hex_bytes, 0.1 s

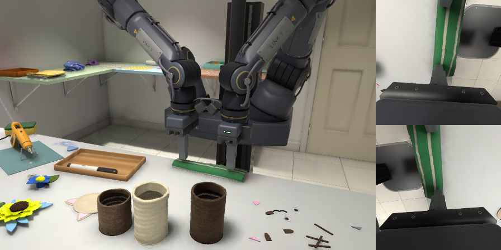R -9 324 709, 0 100 0, -40 0 -92, 0. L 115 325 655, 0 100 0, 40 0 92, 0. Base. Camera 1105, 0 32 95, 100 -1 0

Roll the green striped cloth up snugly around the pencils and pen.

8017F682A800800800FFF802804824800800800FFF800800800
